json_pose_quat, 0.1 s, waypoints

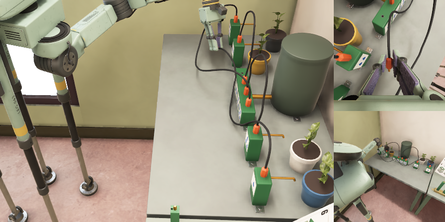R 704 350 112, 30 -35 -89, -68 -73 6, 16. Base. Camera 939 -894 905, -25 70 -67, 95 33 -1
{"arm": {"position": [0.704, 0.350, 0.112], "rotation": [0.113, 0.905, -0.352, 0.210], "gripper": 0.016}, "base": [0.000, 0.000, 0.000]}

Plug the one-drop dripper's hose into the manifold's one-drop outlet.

{"arm": {"position": [0.722, 0.324, 0.125], "rotation": [0.122, 0.903, -0.273, 0.309], "gripper": 0.000}}
